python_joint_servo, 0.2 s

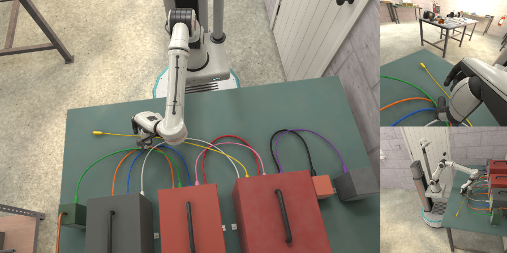R joints 12 26 81 -78 118 121, 562 -298 896, 15 -42 -89, -94 -34 0, 19, tips 24 38 154, 24 95 156, 9 62 105, -14 57 94, -30 55 84. Torso joints 310. Base. Camera 1034 -56 2021, -40 -1 -92, 13 99 -7
arm.servo_j([0.215, 0.454, 1.407, -1.367, 2.057, 2.114])
arm.gripper.move(0.019)
arm.move_thumb(0.024, 0.038, 0.154)
arm.move_index(0.024, 0.095, 0.156)
arm.move_middle(0.009, 0.062, 0.105)
arm.move_ring(-0.014, 0.057, 0.094)
arm.move_little(-0.030, 0.055, 0.084)
torso.move(0.310)
base.move(0.000, 0.000, 0.000)

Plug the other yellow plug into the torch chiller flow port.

arm.servo_j([0.310, 0.486, 1.372, -1.374, 2.086, 2.115])
arm.move_thumb(0.024, 0.037, 0.155)
arm.move_index(0.024, 0.094, 0.156)
arm.move_middle(0.008, 0.061, 0.105)
arm.move_ring(-0.014, 0.058, 0.094)
arm.move_little(-0.030, 0.056, 0.084)
